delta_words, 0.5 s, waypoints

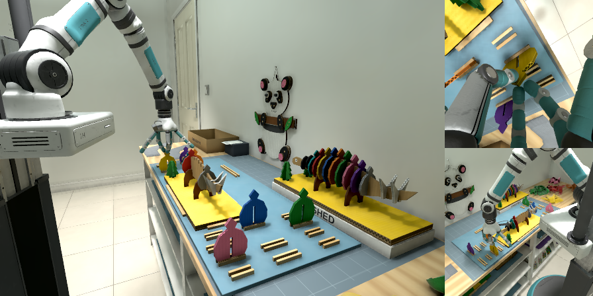R -259 254 1080, 0 100 0, -41 0 91, 13, tips 0 -15 146, 112 -37 130, 9 12 146, -9 12 147, -112 -36 130. Base. Camera 371, 0 22 97, 100 1 0

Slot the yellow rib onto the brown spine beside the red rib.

R down 6 tipaway 0 close 13t500508500i500500500m495493501r505494500l499500499 B500500500
